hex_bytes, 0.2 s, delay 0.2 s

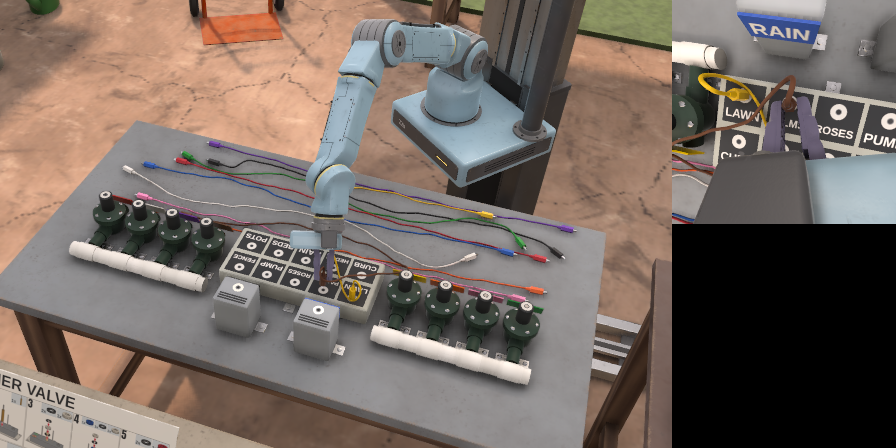R 20 1180 1073, -2 78 -63, -100 -4 -2, 13. Base. Camera 1268, 2 69 72, 100 -3 0

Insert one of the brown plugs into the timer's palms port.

7E97ED82D800800800FFF800800800
